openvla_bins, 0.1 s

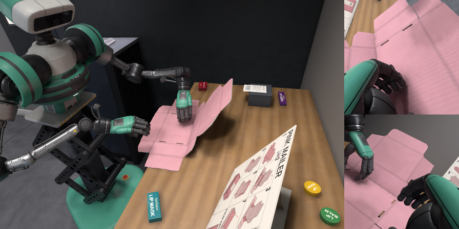R -132 73 904, 55 50 67, 82 -48 -32, 47, tips 15 16 124, 21 78 126, 4 78 125, -12 79 121, -27 81 109. L 49 10 1083, 10 77 63, 10 -64 76, 47, tips 15 -16 124, 21 -78 125, 4 -77 125, -13 -79 121, -27 -81 109. Base. Camera 649, -9 -82 -57

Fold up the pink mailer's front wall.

126 126 146 120 130 121 124 128 128 128 128 128 128 128 128 128 128 128 128 128 128 128 128 132 131 128 128 128 125 128 128 128 128 128 128 128 128 128 128 128 128 128 128 128 128 128 128
